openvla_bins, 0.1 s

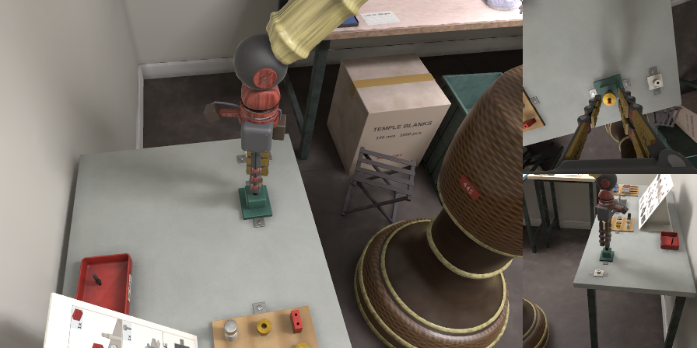R -10 5 824, -3 62 78, 9 -78 62, 35. Camera 748, 4 -62 -79

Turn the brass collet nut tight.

128 128 128 128 128 128 0
